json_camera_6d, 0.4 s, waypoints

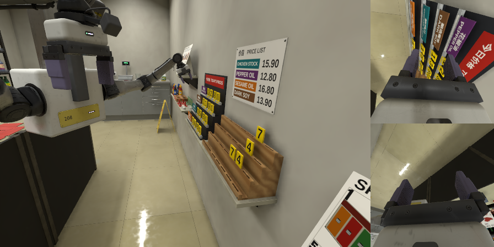R -206 -89 364, -2 95 31, -38 28 -88, 94. L 15 -340 1362, 40 84 36, 90 -44 2, 56. Base. Camera 454, 2 -95 -31
{"right": {"position": [-0.206, -0.089, 0.364], "rotation": [0.926, 0.134, -0.353, -0.377, 0.285, -0.881], "gripper": 0.094}, "left": {"position": [0.015, -0.340, 1.362], "rotation": [-0.172, -0.312, 0.934, 0.899, -0.437, 0.019], "gripper": 0.056}, "base": [0.000, 0.000, 0.000]}

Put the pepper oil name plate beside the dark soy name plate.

{"right": {"position": [-0.206, -0.089, 0.364], "rotation": [0.926, 0.133, -0.352, -0.376, 0.286, -0.881], "gripper": 0.094}, "left": {"position": [-0.002, -0.341, 1.359], "rotation": [-0.174, -0.312, 0.934, 0.902, -0.432, 0.024], "gripper": 0.094}, "base": [0.000, -0.001, 0.000]}
